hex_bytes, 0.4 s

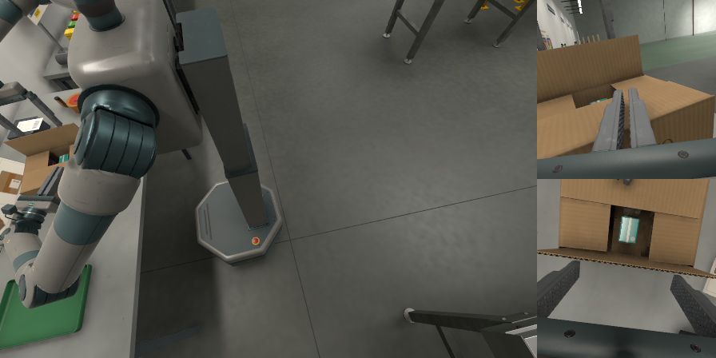R -920 619 586, 5 99 -16, -94 0 -33, 128. L -842 698 442, 5 2 100, 100 1 -5, 8. Base. Camera 840, -5 88 48, 100 5 0

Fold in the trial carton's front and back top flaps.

9E38008F18008008000007FF7FF7FF800800800EE2800800800
